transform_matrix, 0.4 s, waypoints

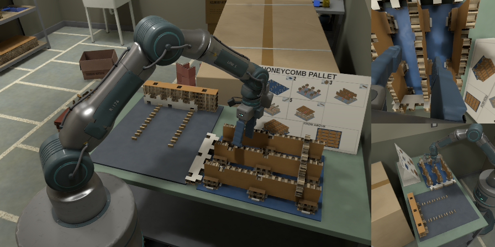R 447 -475 139, 0 0 -100, 88 -48 0, 66. Base. Camera -500 -481 872, 79 20 -58, 22 -98 -5
matrix: 0.477 0.879 0.003 0.447 0.879 -0.477 0.004 -0.475 0.005 0.001 -1.000 0.139; gripper: 0.066
base: 0.000 0.000 0.000

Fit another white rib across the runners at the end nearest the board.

matrix: 0.810 0.587 0.006 0.463 0.587 -0.810 -0.006 -0.426 0.001 0.008 -1.000 0.133
